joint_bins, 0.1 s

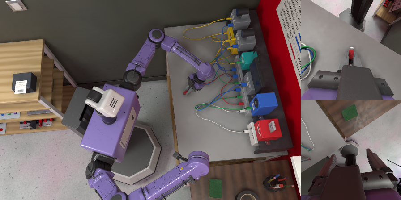R joints 139 26 67 81 90 122 -172, 491 -114 308, 0 0 -100, -1 -100 0, 94. L joints 79 87 92 109 -27 -117 -76, 355 366 18, -37 -34 -87, -68 74 0, 16. Torso joints 685. Base. Camera 423 -271 1528, -17 32 -93, 95 30 -7

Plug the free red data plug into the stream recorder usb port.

128 128 128 128 128 128 128 255 130 129 129 129 131 125 131 1 128 128 128 128
